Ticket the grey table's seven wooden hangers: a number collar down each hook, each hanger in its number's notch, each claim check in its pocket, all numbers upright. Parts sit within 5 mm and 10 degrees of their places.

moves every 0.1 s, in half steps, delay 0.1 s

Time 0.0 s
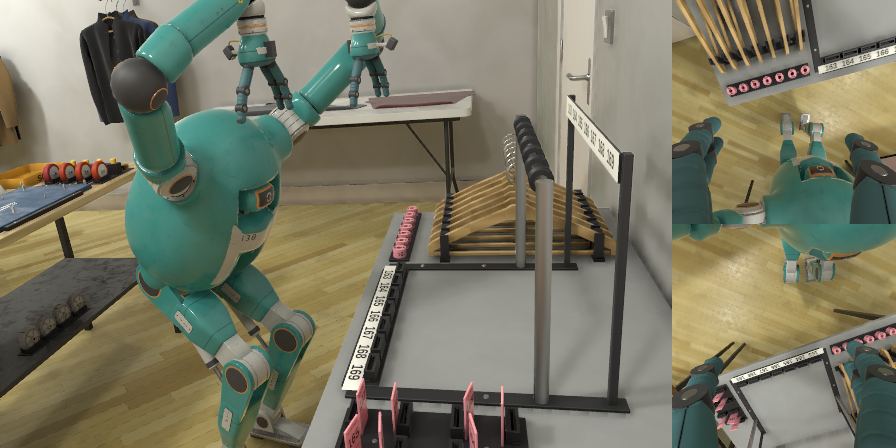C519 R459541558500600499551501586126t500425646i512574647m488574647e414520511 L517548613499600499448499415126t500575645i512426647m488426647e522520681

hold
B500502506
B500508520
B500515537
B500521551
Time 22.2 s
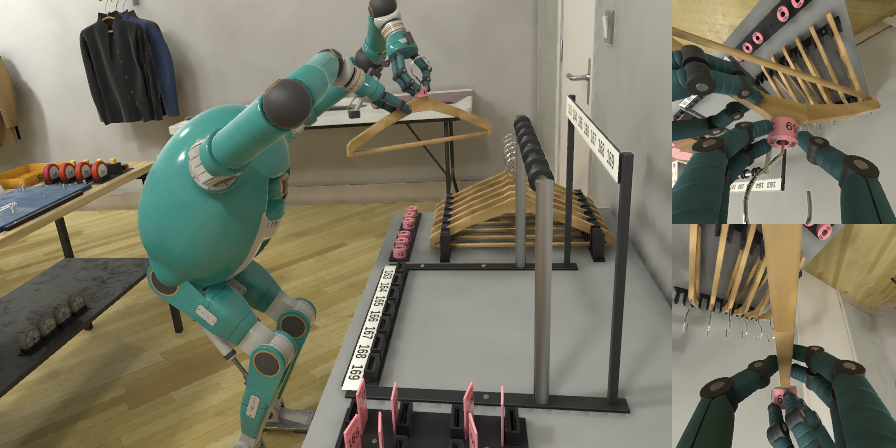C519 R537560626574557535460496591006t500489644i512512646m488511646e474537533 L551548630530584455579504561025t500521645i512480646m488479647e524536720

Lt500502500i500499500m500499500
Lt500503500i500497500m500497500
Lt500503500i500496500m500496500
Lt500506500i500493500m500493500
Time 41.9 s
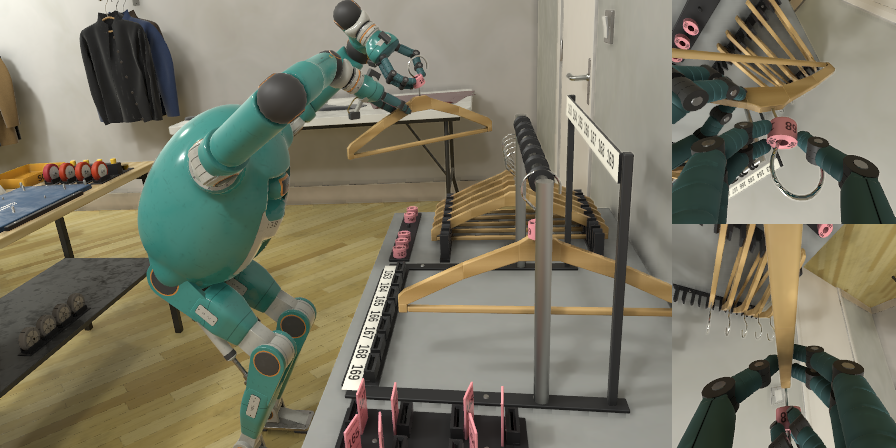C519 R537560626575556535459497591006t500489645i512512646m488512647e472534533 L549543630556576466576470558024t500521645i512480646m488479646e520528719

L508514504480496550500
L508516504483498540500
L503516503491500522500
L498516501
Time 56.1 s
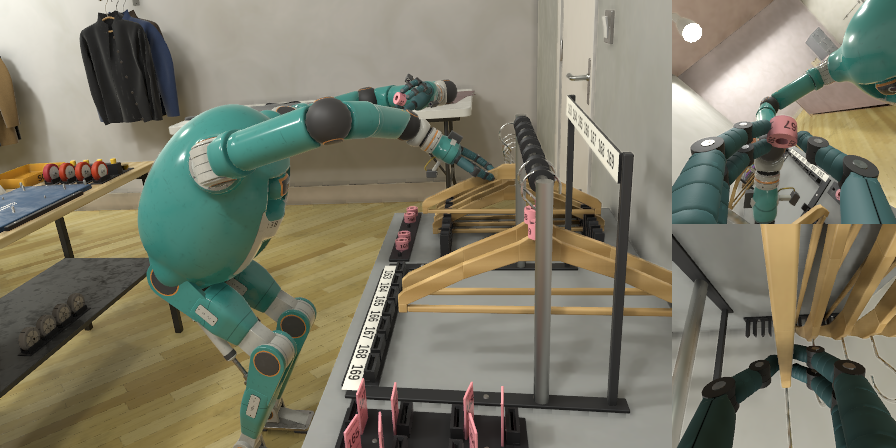C519 R581595600581557486519497598006t500489645i512512646m488512646e490545547 L542558651440489421442575533024t500521645i512479646m488479646e521571746

R437418515500500494500 L508484497496498525500
R430422517499500492500 L509486497494498525500
R430424517499500492500 L509486497494498525500
R430426519498498494500 L509488497496498525500
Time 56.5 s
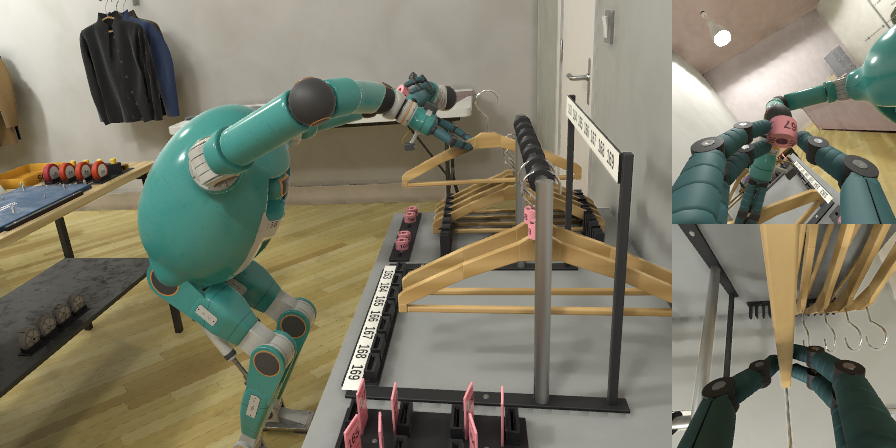C519 R565574603584552487518497598006t500489645i512512646m488512646e483535544 L545553650445473421427562530024t500521645i512479646m488479646e521572747

R428426524499494496500 L511486496496498525500e497498503
R428432529499490496500e472474489 L513488495496496525500e497500503
R430444535499480498500e474488482 L513488495496496525500
R438458540498470501500 L515492494497498527500
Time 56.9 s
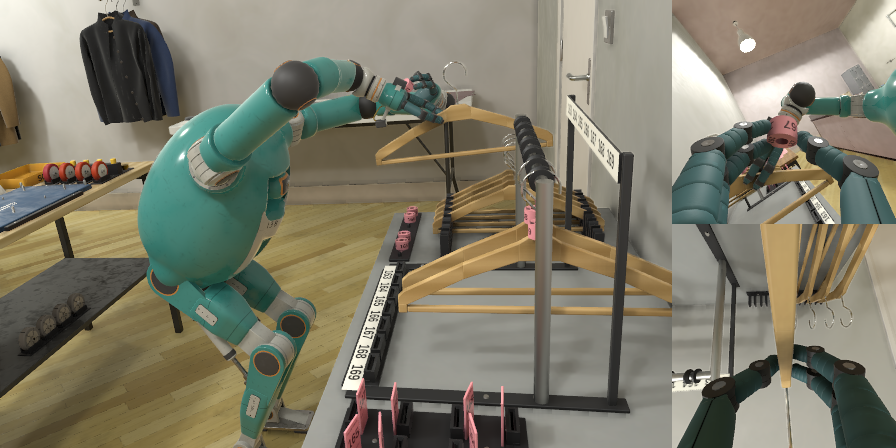C519 R549560610586550494509497600006t500489645i512512646m488512646e476529541 L547551649453462420416547526024t500521645i512479646m488479646e521573747

R453474541499466503500 L518488496497498527500
R469494537500464506500 L516490496496498525500
R481506535500464506500 L515490494496498525500
R485510533498466507500 L516490492494498525500
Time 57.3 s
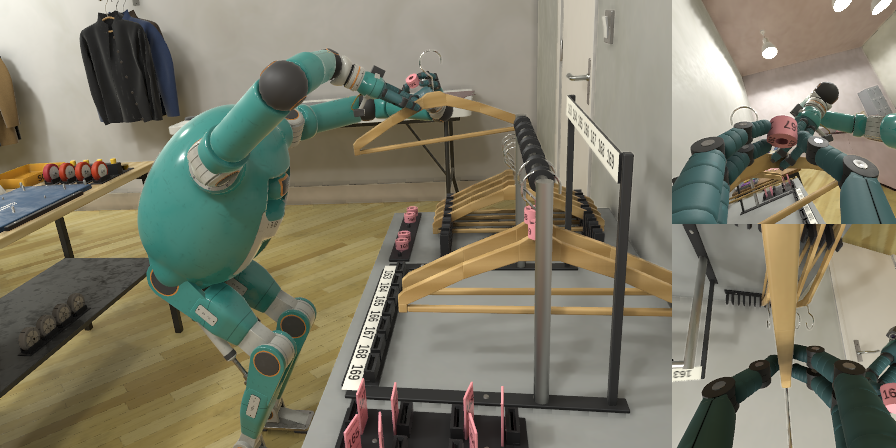C519 R541557619583553516482498598006t500489645i512512646m488512646e472530536 L551548648463451421408531524024t500521645i512479646m488479646e520575748

R486510531500468506500 L516492486496498523500
R486508526500470506500 L514494480495498521500
R491506521500478504500 L511496472494496519500
R494504513501486502500 L512500468495496517500
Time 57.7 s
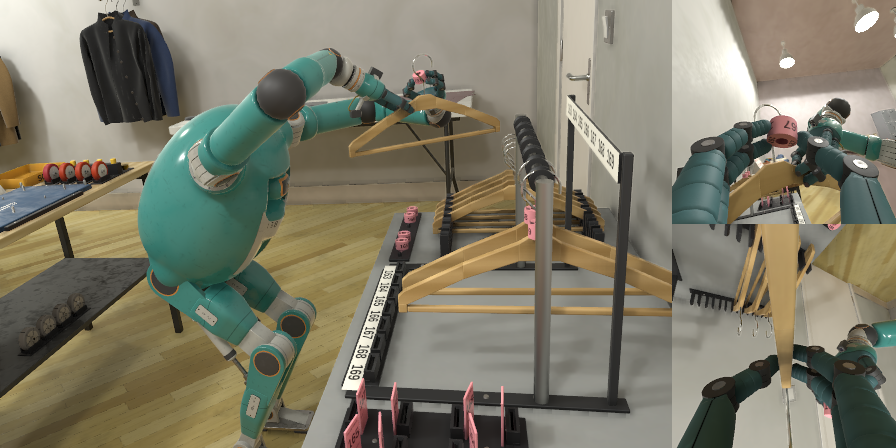C519 R538559625575557533462497592006t500489645i512512646m488512646e472533534 L555546644473443422404516521024t500521645i512479646m488479646e522578746

R496502508501492502500 L512500468495496515500
L510500469494496513500
L507500474497498510500
L506500481498498507500
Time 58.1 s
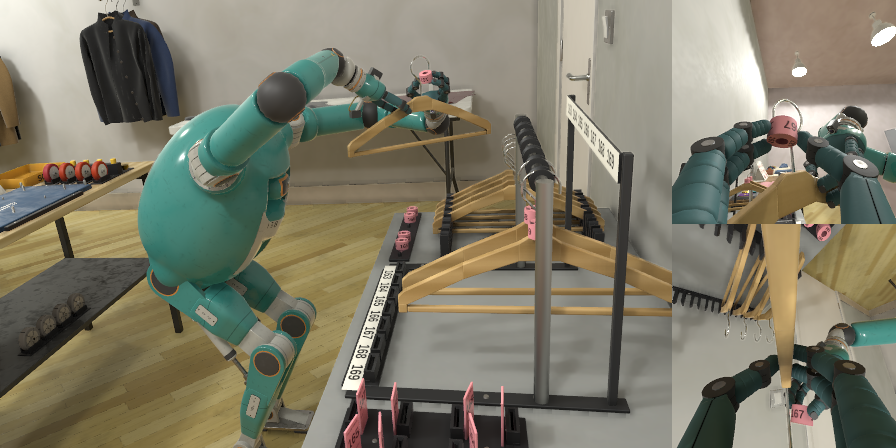C519 R537560626574558536459496591006t500489645i512512646m488512646e472534533 L557546638480438424402508519024t500521645i512479646m488479646e524581742

L505500490
L500500496499500503500
hold
hold
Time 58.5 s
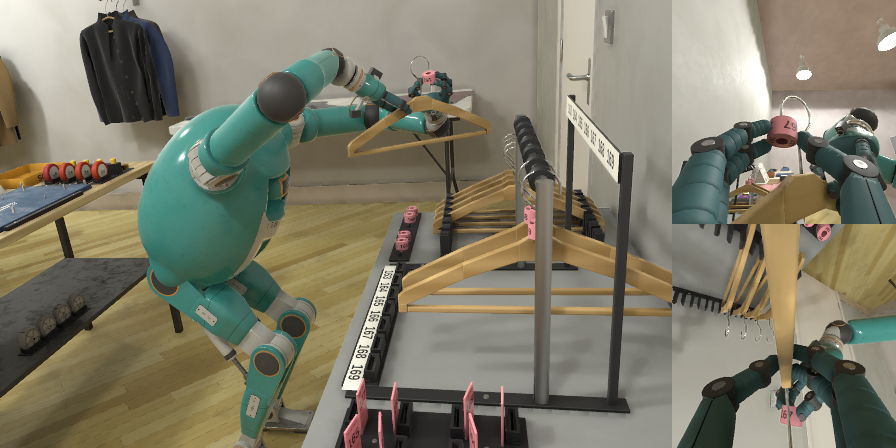C519 R538560626574558536459496591006t500489645i512512646m488512646e472534533 L558546636483437424402505518024t500521645i512479646m488479646e525582741

Rt500525486m500479490 L502494499501496502500
L503488497501492502500
L500484496495494504500
L498482494488496507500
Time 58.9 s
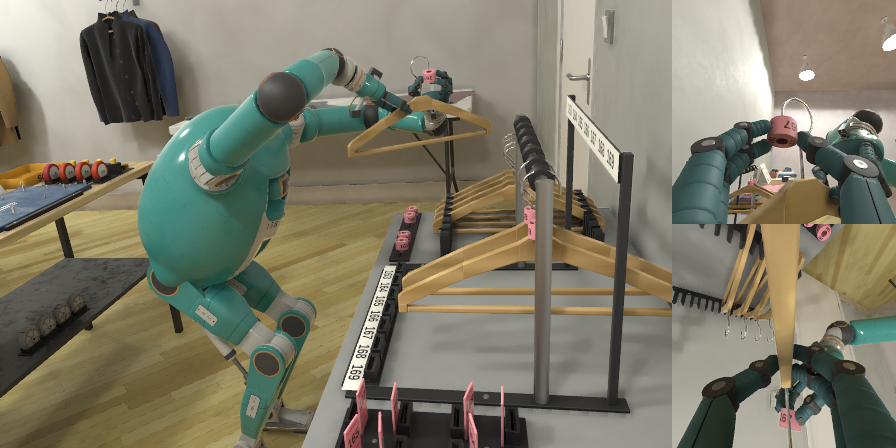C519 R537560626574558536459496591006t500489645i512512646m488512646e472534533 L558544636486436424401504515024t500521645i512479646m488479646e524582741

L497478492479498501500
L497474492478498491500
L500472496489500470500
L504474499503500450500e522458466
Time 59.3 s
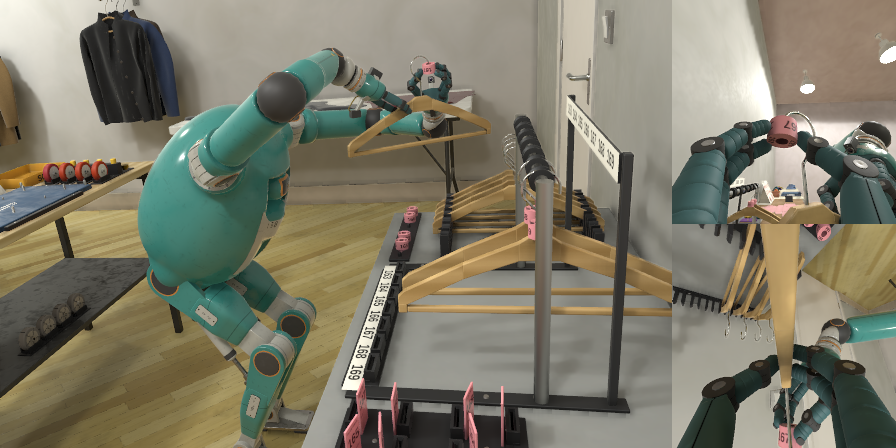C519 R538560626574558536459496591006t500489645i512512646m488512646e472534533 L558539634484427433401510512024t500521645i512479646m488479646e527585735

Re496494500 L504478499513502442500
L502482499517504442500
L500482500518504444500
L497484499520502444500
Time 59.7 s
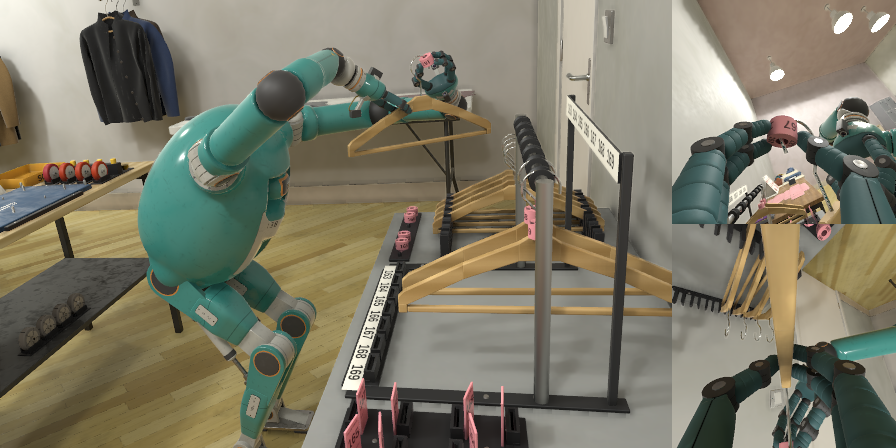C519 R537560626574557536459496591006t500489645i512512646m488512646e471533534 L558535634455447428414549517024t500521645i512479646m488479646e532573727

L497482497522502443500
L495482498522500445500
L492484496524500444500
L490484497524500444500
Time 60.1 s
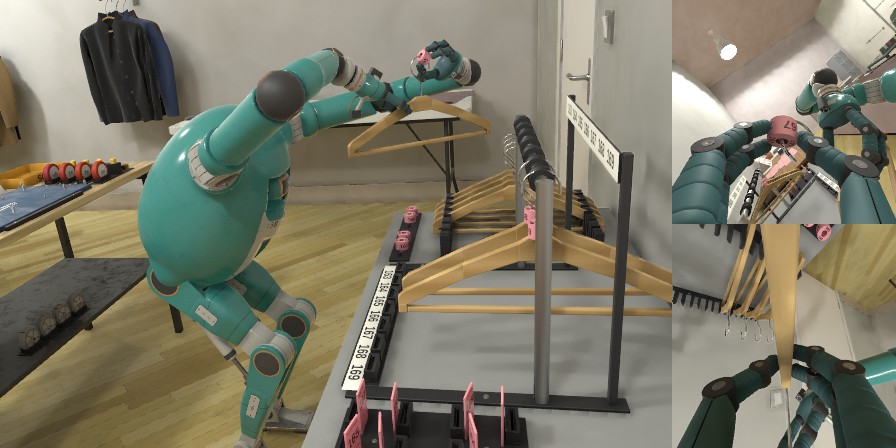C519 R538560626574558536459496591006t500489645i512512646m488512646e471533534 L556532633438488422446578531024t500521645i512479646m488479646e533559719

L490484495522500445500
L490486495522498445500
L487490494524498444500
L485490495524500444500
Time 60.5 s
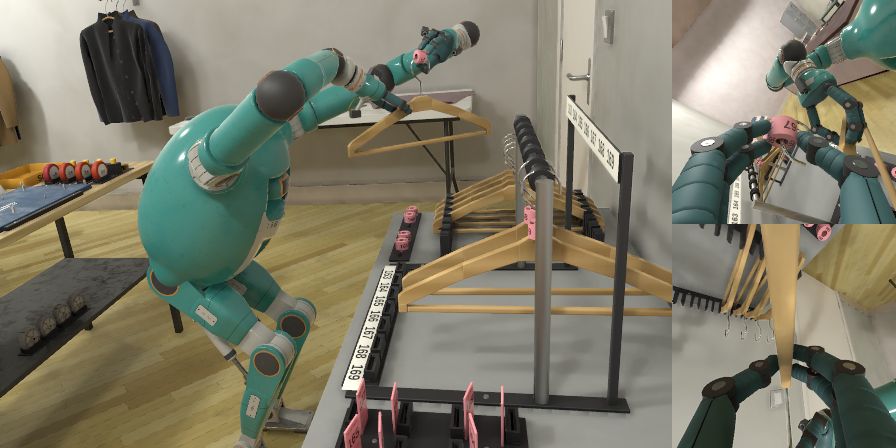C519 R538560626574558536459496591006t500489645i512512646m488512646e471533534 L554530632442528423481587546024t500521645i512479646m488479646e530545713

L485490495522500445500
L485494493520500446500
L483496494520502444500
L483498495517504442500
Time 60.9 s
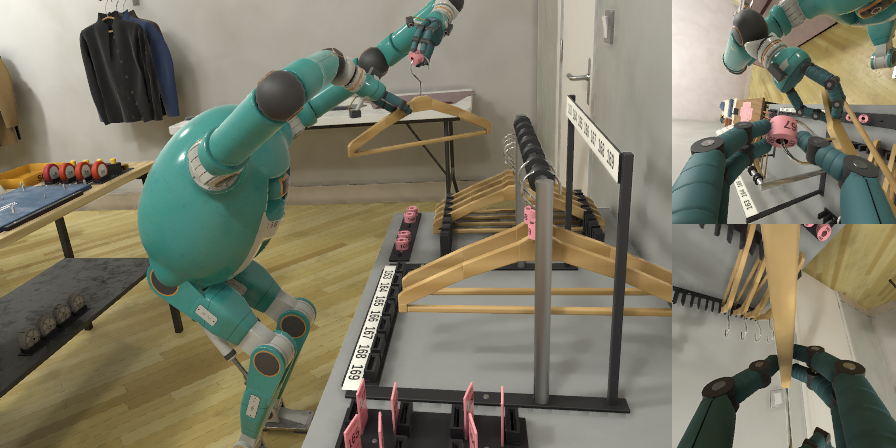C519 R538560626574558536459496591006t500489645i512512646m488512646e471533533 L551529631457557430512580558024t500521645i512479646m488479646e525533711

L483500495517504442500e471456515
L485502493517506442500
Rm500479489 L485502493517506442500
L485506495518506444500e485482510
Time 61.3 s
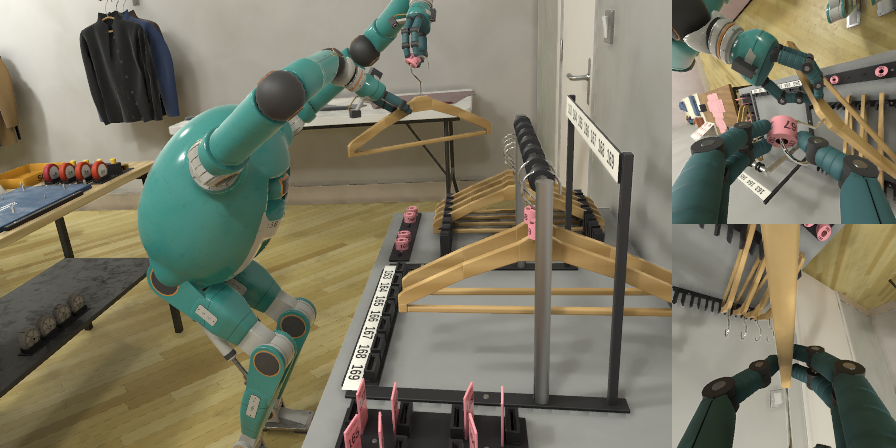C519 R537560626574558536459496591006t500489645i512512646m488512646e471533533 L548530630485579440546559566024t500521645i512479646m488479646e519525715

L485508495520508444500e493492505
L487508494520508444500e494492502
L487510494520508446500e496494500
L490512495522508445500e499498496
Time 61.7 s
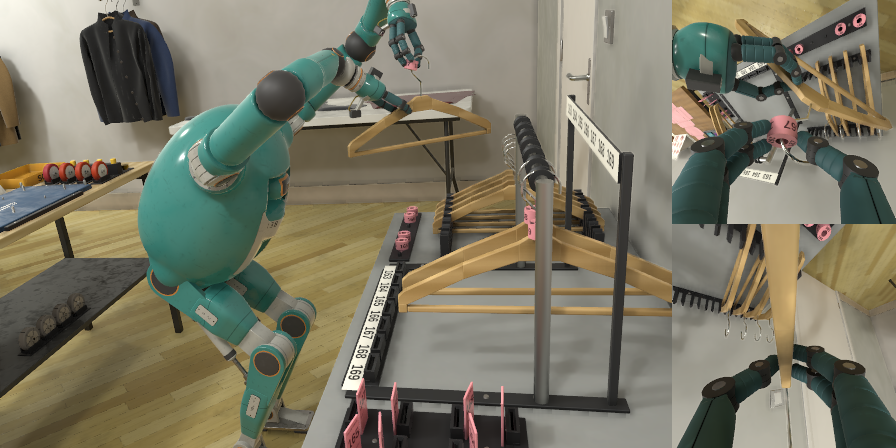C519 R538560626574558536459496591006t500489645i512512646m488512646e471533533 L546531629519586453568523569024t500521645i512479646m488479646e518523715

L492512496522508445500e497494497
L493514498523508447500e502498493
L493514498526506448500e502498493
L497516499524508449500
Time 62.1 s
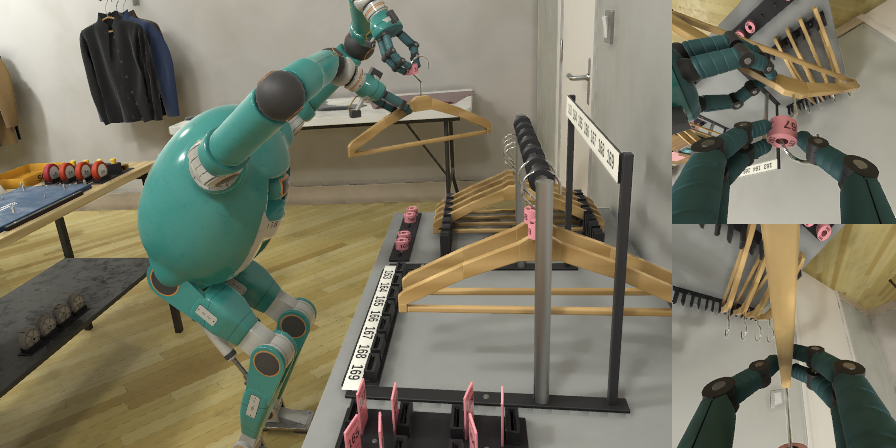C519 R537560626574558536459496591006t500489645i512512646m488512646e471533533 L545534629551579466573481565024t500521645i512479646m488479646e518523714

L503518501521510460500
L508522504518512474500t500489496i500511496
L515524505510508488500
L518524508503504501500
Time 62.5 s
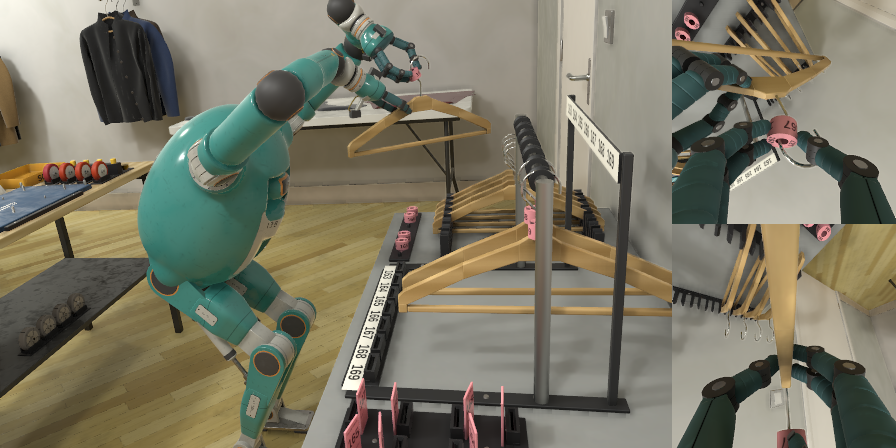C519 R537560626574558536459496591006t500489645i512512646m488512646e471533533 L547539629569567472569452554024t500521645i512479646m488480646e518524715

L518518508494502519500
L517512506485500535500t500487495i500511496
L515512505479498546500
L510512505476498551500m500510497
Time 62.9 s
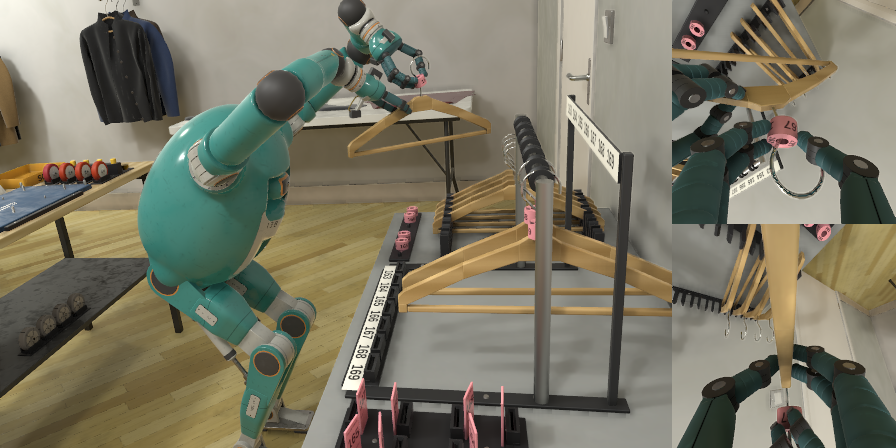C519 R537560626574558536459496591006t500489645i512512646m488512646e471533533 L550542630555576466576470557024t500521645i512479646m488480646e521528719

L508514505479500548500i500512496
L506514504485500540500
L503516501491500522500t500486495
L500516500
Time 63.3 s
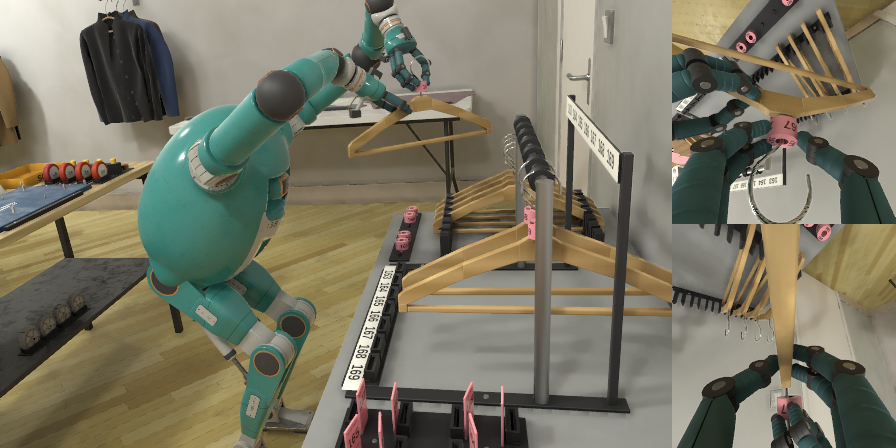C519 R538560626574558536459496591006t500489645i512512646m488512646e471533533 L551546631528585455580504559024t500520645i512479646m488480646e523534721

L498510501
hold
hold
L500502500t500490497i500509497m500508498
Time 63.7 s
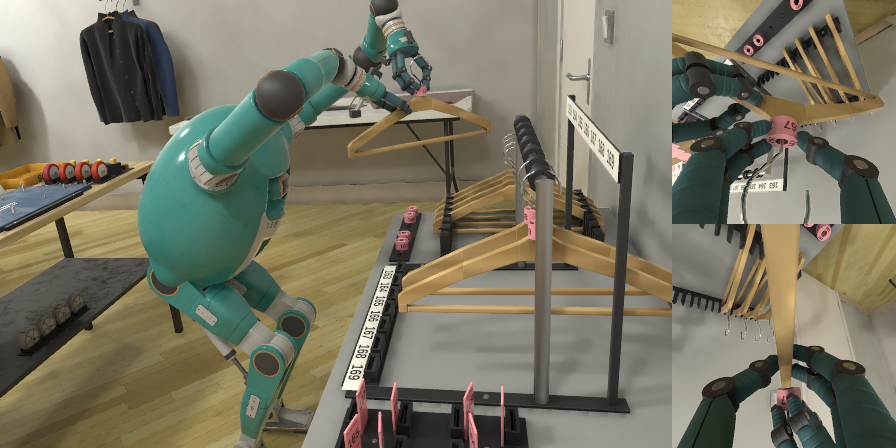C519 R538560626574558536459496591006t500489645i512512646m488512646e471533533 L551547631528585455580505559024t500520645i512479646m488480646e523534722

Rt500524487i500479490m500478488 L501502497t500497499i500503499m500503499
Lt500501500i500499500m500499500
Lt500502500i500498500m500498500
Lt500503500i500497500m500497500
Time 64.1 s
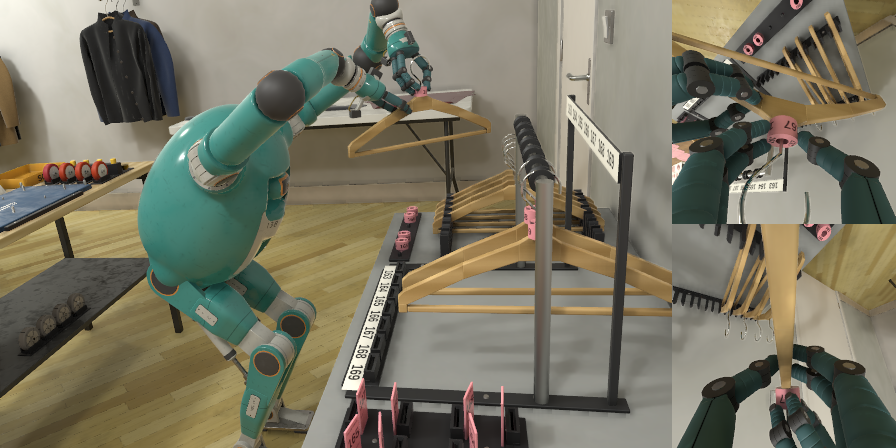C519 R538560626574558536459496591006t500489645i512512646m488512646e471533533 L551548631528585455580505559028t500522645i512477646m488478647e523534721

L499500503t500504500i500496500m500496500
L495498508t500507500i500494500m500494500
L488494515i500496500
R494500496499508498500 L485492523
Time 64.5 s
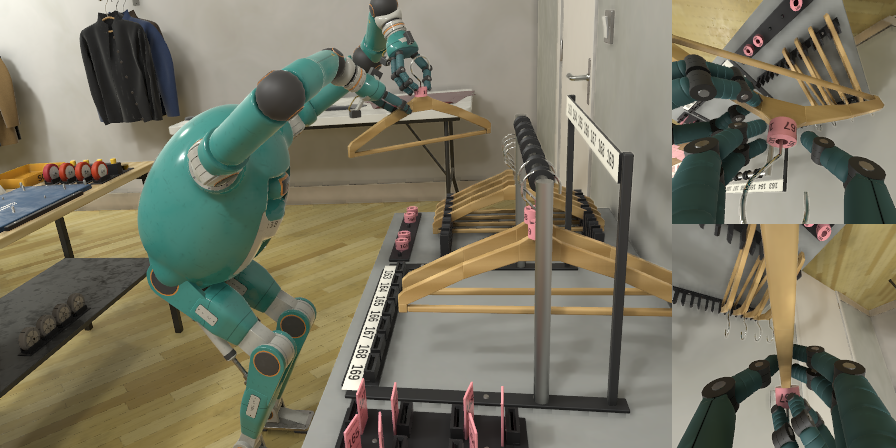C519 R538560626574558536459496591006t500489645i512512646m488512646e471533533 L550547633528585455580505559039t500529645i512472646m488473647e523534723

R488502492499516498500 L483492528
R483502489500524500500 L478492534
R482504485502532499500 L477494536500502500500e483498534
R479504482499536498500e516488526 L479506535500508500500e483506540
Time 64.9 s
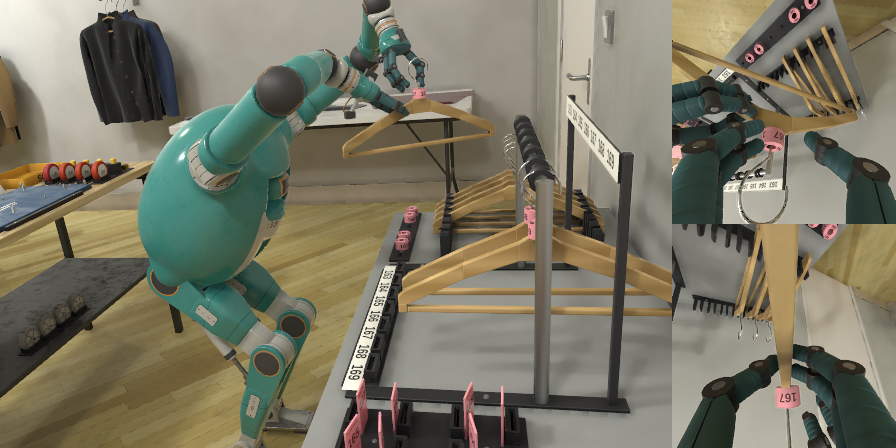C519 R535561623579557522475497597006t500489645i512512646m488512646e472530536 L545545640528584455581504559042t500530645i512472646m488471647e520534730

R477502483499536498500e522492530 L484522532500514500500
R479506482500538500500e523490532 L493536522500518500500
R482506479500538500500e526494535 L498542511500518500500
R483508477499538498500e523492532 L503544508500518500500
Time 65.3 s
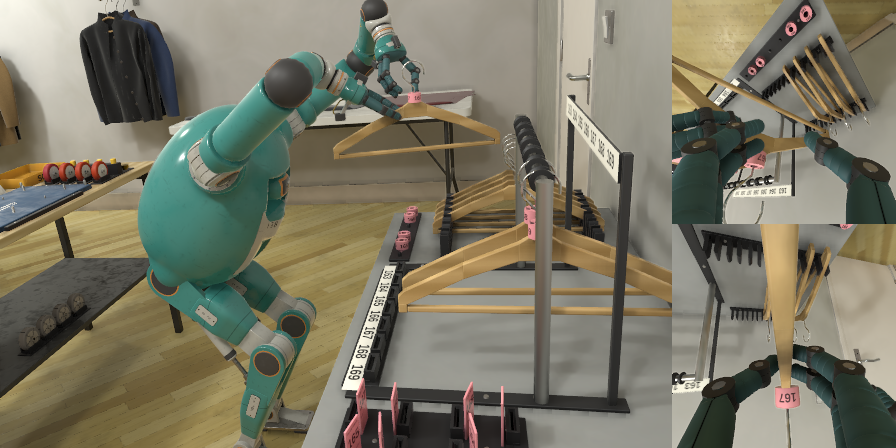C519 R530562618582557499503497600006t500489645i512512646m488512646e477528543 L543552645523584451587504549042t500530645i512471646m488471647e518539737

R485512471499536498500 L503544508501520497500
R488514468500536500500 L503544508501520497500
R493516464500538500500e505484526 L502544506500520500500
R499520456500538500500e502488518 L502546506500518500500
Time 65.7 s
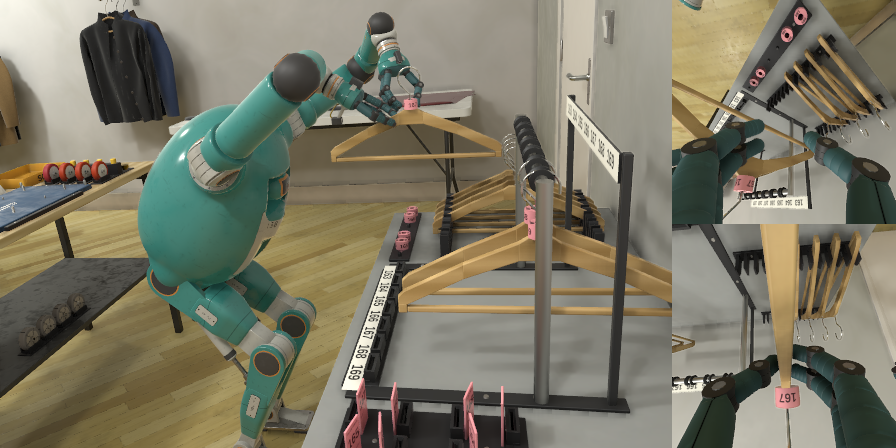C519 R528565609578556473534497594006t500489645i512512646m488512646e479526549 L544563646516584448594503533042t500530645i512471646m488471647e518544742

R505526449500536500500e505500509 L503546508499518498500
R509530439500536500500 L503548508499518498500
R515532431500532500500 L502552506500518500500
R522528415500520500500 L500554504500518500500
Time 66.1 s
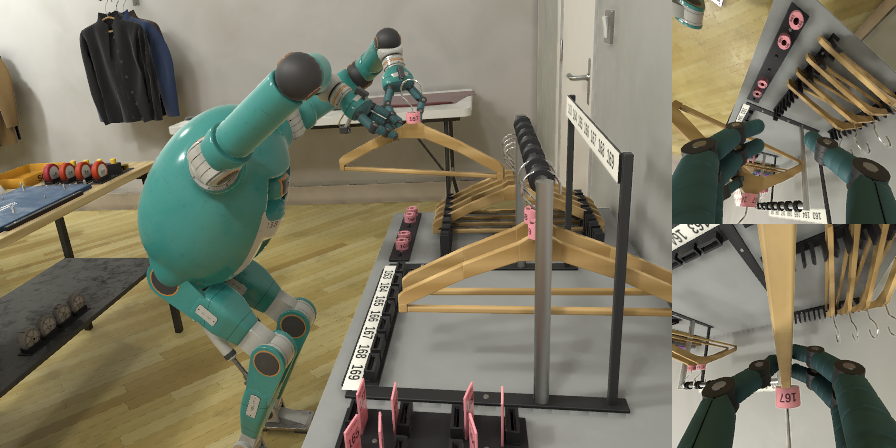C519 R529571597570556456555497583006t500489645i512512646m488512646e480528548 L544573648511584447598502522042t500530645i512471646m488471647e517549746

R529522404498506501500 L500554504499516498500
R531518399498496501500 L500554504499514498500
R531516399500492500500e435532415 L499554503500512500500
R528516398500490500500e427538418 L499554503502510499500
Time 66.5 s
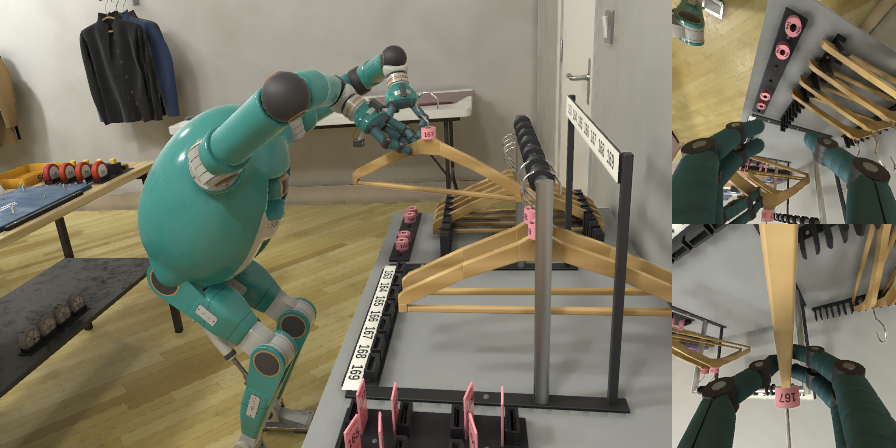C519 R537576572570557456555497584006t500489645i512512646m488512646e470535530 L544586648505584446600501510042t500530645i512471646m488471647e516554749

R523514395499490498500 L499554503502508499500
R519510395499490498500 L498554501500506500500
R514508394498488501500 L497554499499504498500
R512508393498486501500 L497554499500504500500
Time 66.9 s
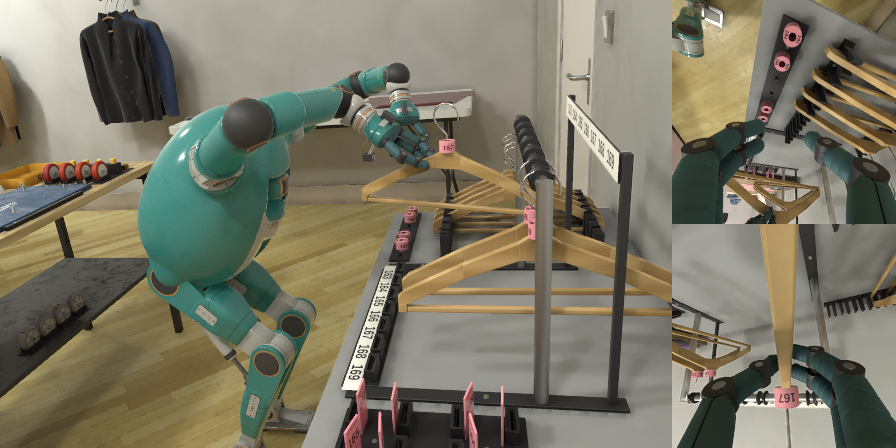C519 R541578552573557461548498588006t500489645i512512646m488512646e452544516 L543597649503584446600500506042t500530645i512471646m488471647e516558750

R511506391499486498500 L497554499
R510504394499486498500 L497554499e500510504
R507504393500486500500 L495554498
R505504394500486500500 L495552498
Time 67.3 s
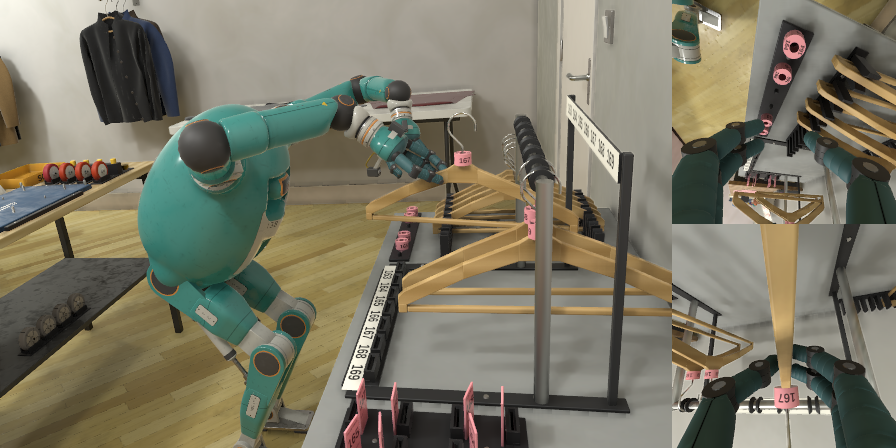C519 R544579528577556470539497592006t500489645i512512646m488512646e433550509 L542609648502584446600500505042t500530645i512471646m488471647e517561750

R505506394500484500500 L497550497
R505506394500484500500 L497544499
R505504394500484500500 L497540499
R504502401497486499500 L497534499
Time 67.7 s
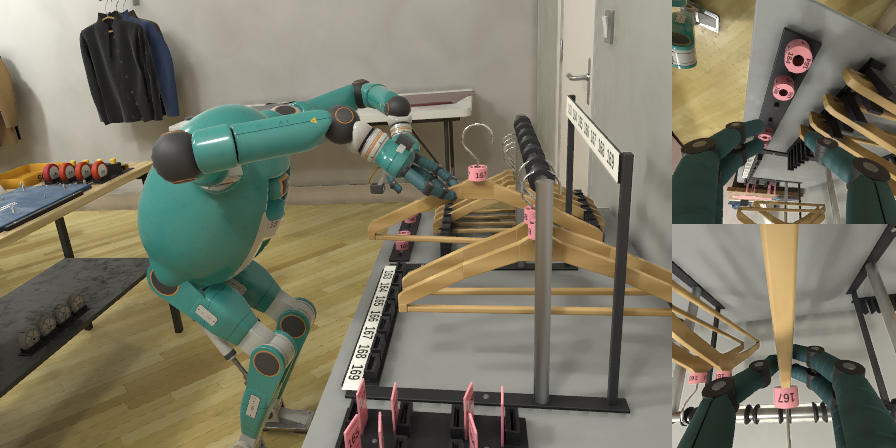C519 R546581502580557480526497596006t500489645i512512646m488512646e424552508 L542620648502584446600500505042t500530645i512471646m488471647e517565750

R504502413497488499500 L497528499
R504502435499492498500 L499520498
R503502456499494498500 L500514500
R502500478 L501508502
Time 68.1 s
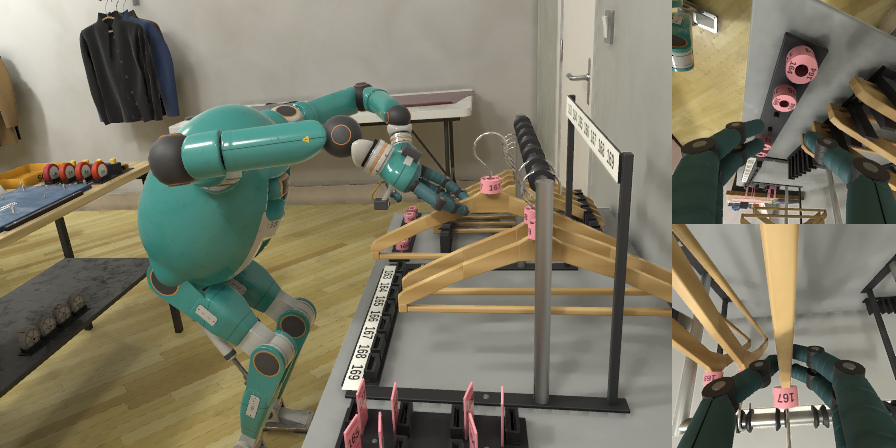C519 R547581490582556485521497598006t500489645i512512646m488512646e424553508 L541624647502584446600500505042t500530645i512471646m488471647e518567750

R500500494
L500500500
hold
R502496499 L500502500
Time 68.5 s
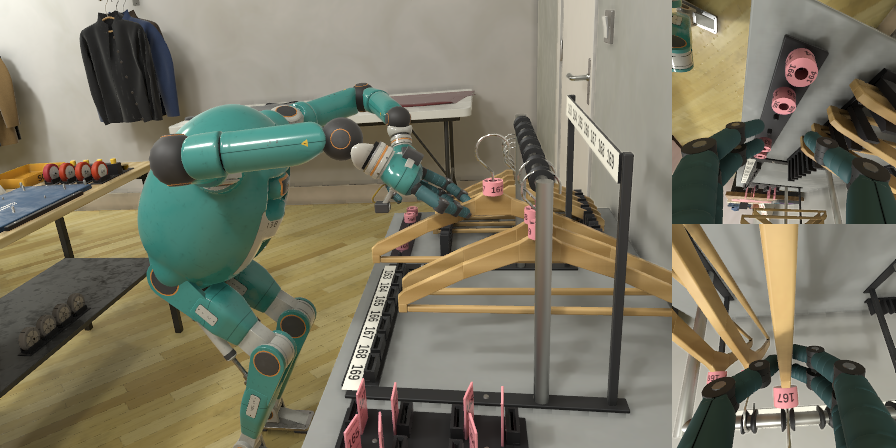C519 R547581489582556485520497598006t500489645i512512646m488512646e424553508 L541625648502584446600500505042t500530645i512471646m488471647e518567750

R516484496 L500506500500502500500
R530474495 L500514500500504500500
R538478492 L500520500498504501500
R539488490e543492506 L500522500500504500500
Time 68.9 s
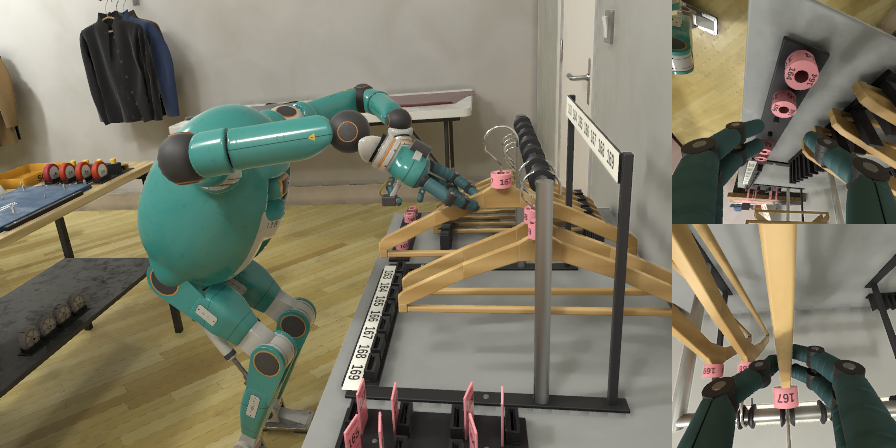C519 R552577488582556485520497598006t500489645i512512646m488512646e430553508 L541627648501584445600500503042t500530645i512471646m488471647e518568750

R537498491e541492506 L498522501500506500500
R533506492e534494506 L500522500500506500500
R525518493e527504503 L500524500500506500500e500504496
R519526495e520506501 L500524500500506500500
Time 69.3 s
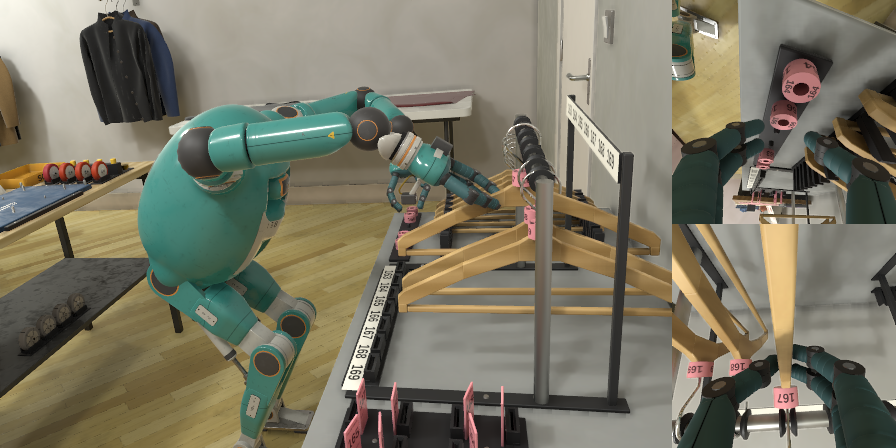C519 R560579486582556485520497598006t500489645i512512646m488512646e438552509 L541633648499584446600500498042t500530645i512471646m488471647e519570749

R513532495 L500520500500506500500
R509530497 L501516502
R504530499 L501512502499502498500
R503526501 L500510500499502498500
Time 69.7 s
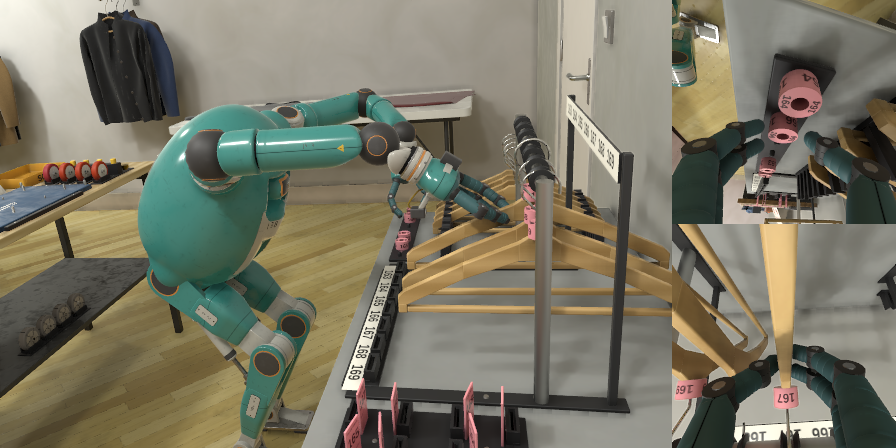C519 R562586485582556485520497598006t500489645i512512646m488512646e440553509 L542636648498584446600500495042t500530645i512471646m488471647e519571749

R501516502 L498506501500502500500
hold
L500500500
hold
hold
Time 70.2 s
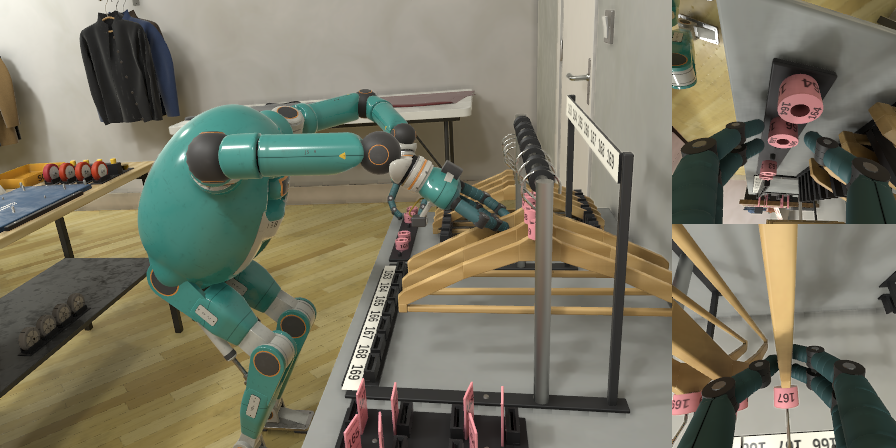C519 R562588486582556485520497598006t500489645i512512646m488512646e440554509 L541637648497584446600500494042t500530645i512471646m488471647e519572749

hold
R499498498
hold
R500498500
R500498500
hold
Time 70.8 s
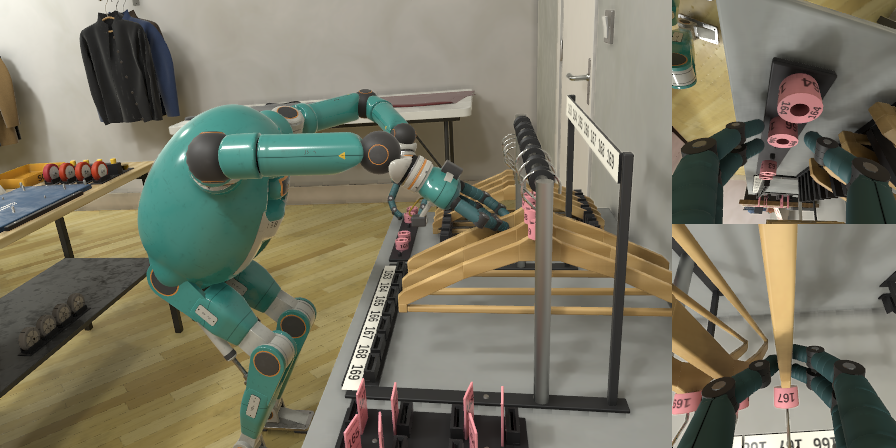C519 R562588485582556485520497598006t500489645i512512646m488512646e440554509 L541637648497584446600500494042t500530645i512471646m488471647e520572749

hold
Rt500513495i500489496m500488495 Lt500492500i500508500m500505500
Rt500501500i500499500m500499500 Lt500490500i500509500
Rt500499500i500501500m500501500 Lt500495500i500504500m500505500
Rt500498499i500503500m500503500 Lt500496500i500504500m500505500
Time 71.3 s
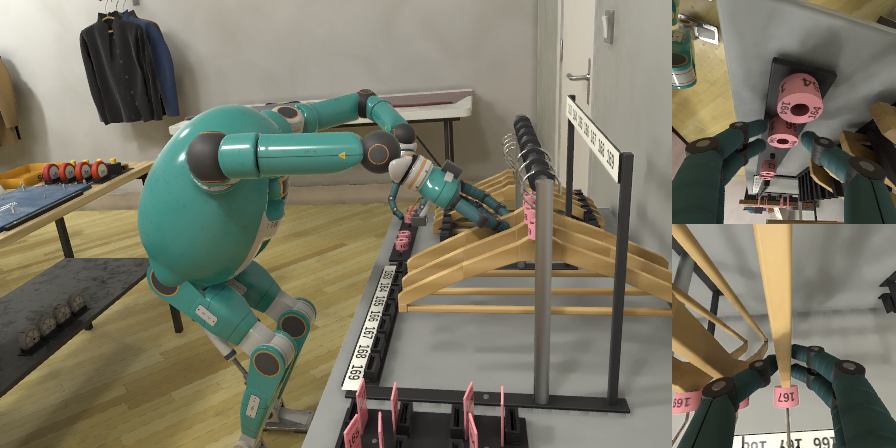C519 R562588485582556485520497598008t500487646i512513646m488513646e440554509 L541637648497584446600500494030t500523645i512478646m488475647e520572749

Rt500497499i500504500m500503500 Lt500501500i500499500m500505500
Rt500495500i500505500m500505500 Lt500494498i500504499m500503499
Rt500495500 Lt500485495i500511497m500509497
Ri500502500m500502500 Lt500477490i500517494m500515494
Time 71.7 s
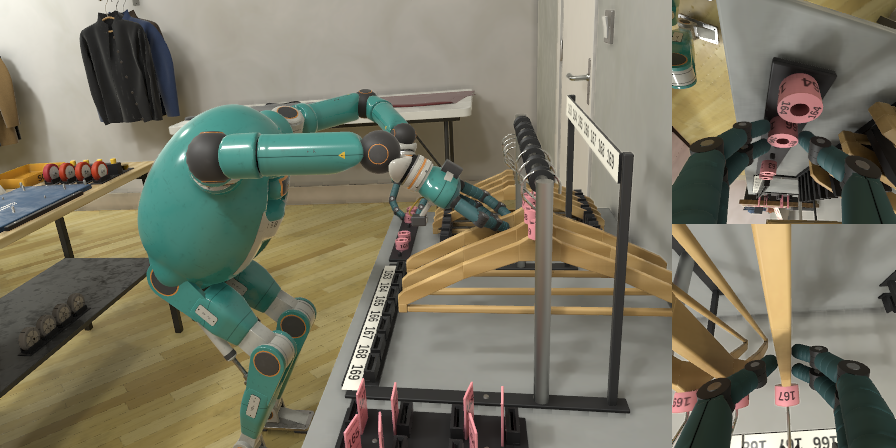C519 R562587485582556485520497598017t500483645i512517646m488517646e440554509 L541637648497584446600500494027t500522645i512478646m488479647e520572749

Lt500479491
Rt500499500 Lt500480492
Lt500482493m500514495
Li500516495
hold
Li500515495m500513496
R492490503
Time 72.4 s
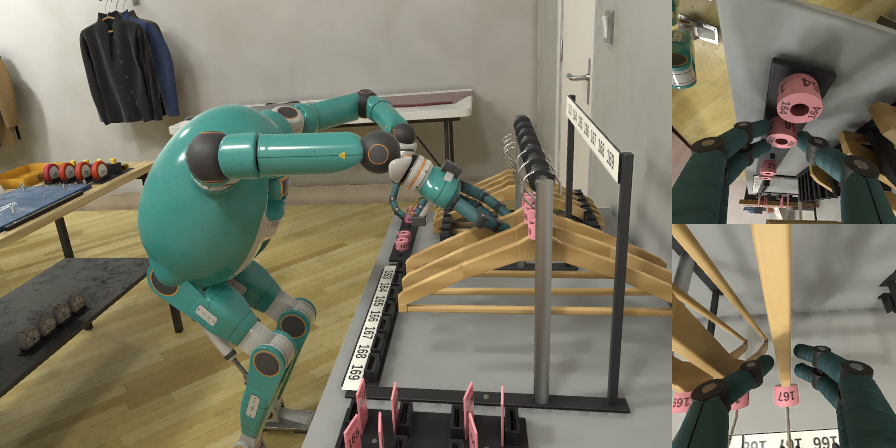C519 R562588485582556485520497598021t500481645i512518646m488518646e440554509 L541637648497584446600500494024t500520645i512479646m488479646e520572749

R481472505 Lt500483494
R473462519 L498488501
R474462544501500502500 L498466501
R487476569 L500442500500498504500m500512496
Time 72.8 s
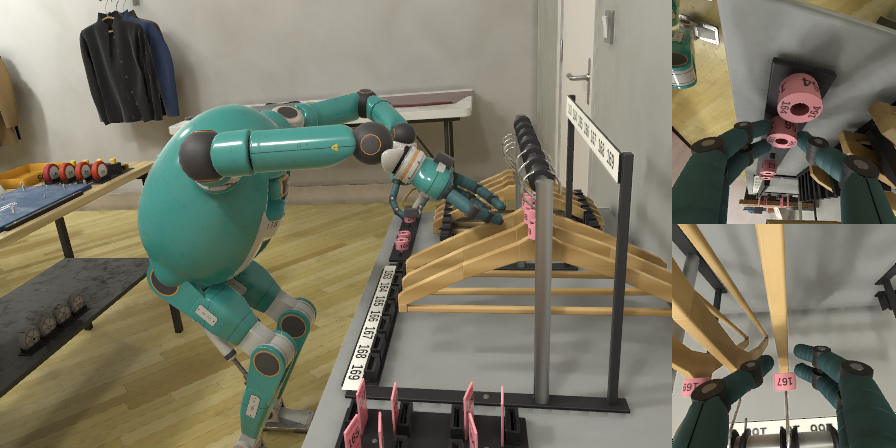C519 R557581490581556485520497598021t500481645i512518646m488518646e434552509 L541634648497584446600500494024t500520645i512479646m488479646e519571749

R507500589500498500500 L501426502502496510500t500484494i500514495
R522518599 L503430503502492518500m500511496
R525524602503498501500 L504450505502486527500i500513496
R525522602e535492508 L503464508501484532500t500485495
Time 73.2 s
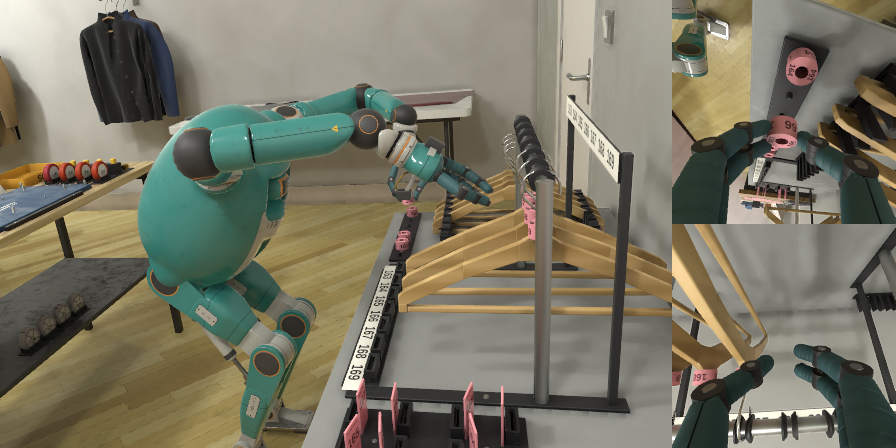C519 R559582508581556485520497598021t500481645i512518646m488518646e437552509 L541621648491584446599510499024t500520645i512479646m488479646e519566749

R523522602e540490511 L503470508504484533500m500511497
R523520602502498499500e545492513 L503470508504484533500
R522522601503498501500 L502468506502484533500
R522522601 L503466508502482533500
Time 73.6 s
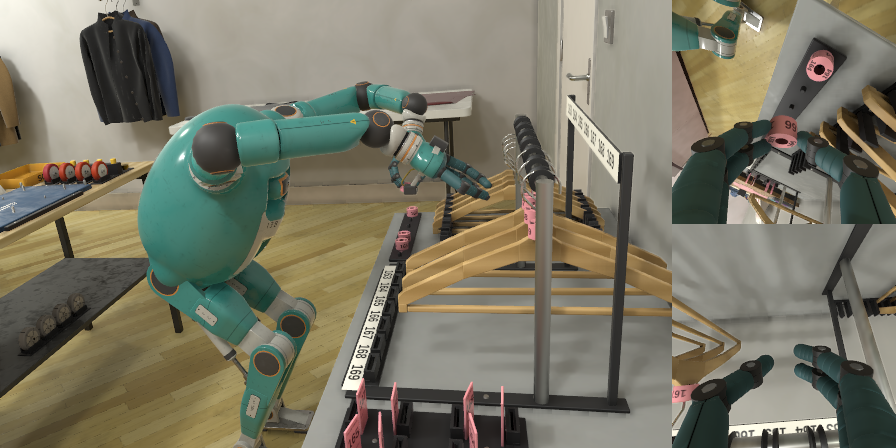C519 R564587533581557487518496598021t500481645i512518646m488518646e447550512 L541613650475580445592538514024t500520645i512479646m488479646e520565748

R523522602501498502500 L503466508504482533500t500486495i500512496m500510497
R523522602 L503464508504484533500t500487495
R523522602502498499500 L503462508502484533500m500509497
R525520602502498499500e567500537 L501460508502484533500
